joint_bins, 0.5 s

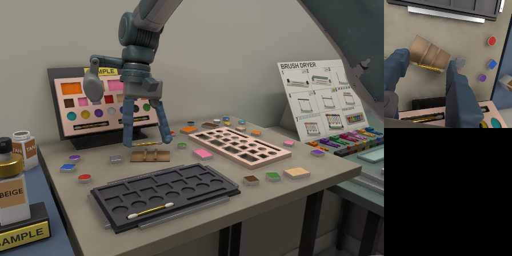R joints 21 41 80 12 68 11, 610 -172 39, -8 24 -97, 61 78 14, 76. Torso joints 121. Base. Camera 132 315 291, 51 -80 -31, -84 -55 2

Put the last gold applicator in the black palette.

126 88 194 128 105 107 209 128 128 128 128
